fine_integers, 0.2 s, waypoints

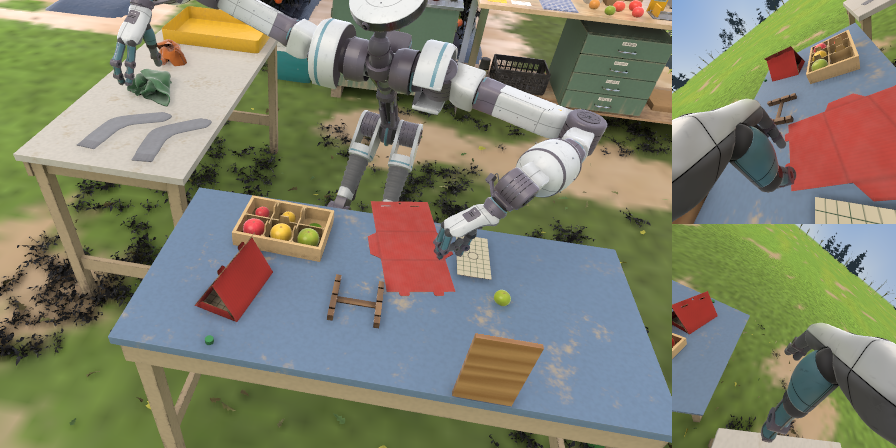R 643 -559 419, 0 0 -100, 100 0 0, 119, tips 21 -14 152, 30 130 154, 6 130 155. L 659 423 117, 3 -4 -100, -66 75 -5, 22, tips 21 -29 153, 22 -88 155, 8 -54 93. Base. Camera 1735 455 1074, -71 -25 -65, -38 92 6
64278,-55895,41898,-22192,-22204,-6,11900,2127,-1355,15192,2995,12958,15361,573,13027,15452,65864,42286,11707,-10994,29318,-768,2167,2133,-2901,15285,2237,-8814,15488,826,-5403,9268,0,0,0

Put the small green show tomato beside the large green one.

64287,-55889,41903,-22197,-22206,25,11900,2124,-1353,15192,2996,12954,15362,572,13023,15453,66022,47672,11255,-12792,28569,-678,2151,2145,-2919,15292,2187,-8713,15486,822,-5418,9296,-1,0,-3
